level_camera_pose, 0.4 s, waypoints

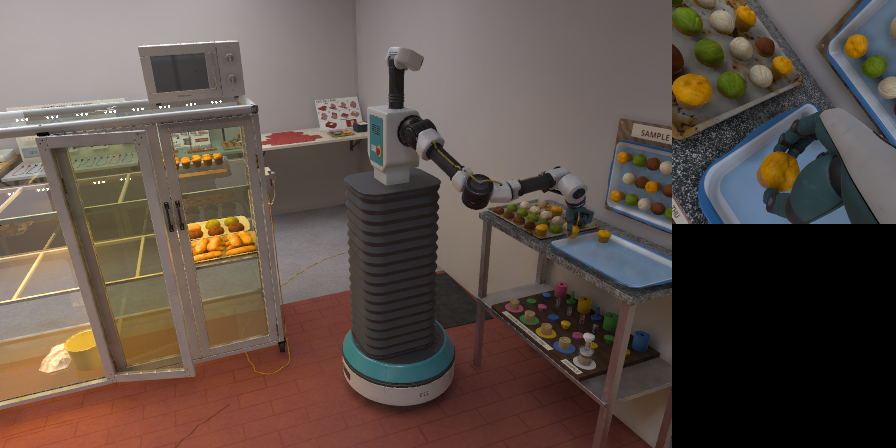R 842 728 1605, 0 100 0, 73 0 68, 35, tips 15 21 124, 24 70 125, 6 71 125, -10 41 59, -22 40 54. Base. Camera 807, -2 38 93, 100 5 0
R711682651500600500573500568035t500500500i500500500m500500500r500500500l500500500 B500500500

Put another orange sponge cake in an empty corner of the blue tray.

R710694652500600500573500568020t501505499i499497500m500499500
